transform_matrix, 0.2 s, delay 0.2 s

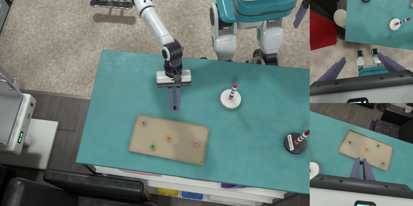R 508 -482 912, 50 -6 -86, -10 -99 0, 13. L 325 78 1109, 0 0 -100, 0 -100 0, 128. Base. Camera 1017 -551 2194, -39 -1 -92, 14 99 -6
right matrix: 0.859 -0.105 0.501 0.508 -0.088 -0.995 -0.056 -0.482 0.504 0.004 -0.864 0.912; gripper: 0.013
left matrix: 1.000 0.000 -0.001 0.325 0.000 -1.000 0.000 0.078 -0.001 0.000 -1.000 1.109; gripper: 0.128
base: 0.000 0.000 0.000

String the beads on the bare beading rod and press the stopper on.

right matrix: 0.867 0.023 0.498 0.489 0.022 -1.000 0.007 -0.396 0.498 0.005 -0.867 0.953; gripper: 0.000
left matrix: 1.000 0.000 0.000 0.325 0.000 -1.000 -0.001 0.077 0.000 0.001 -1.000 1.109
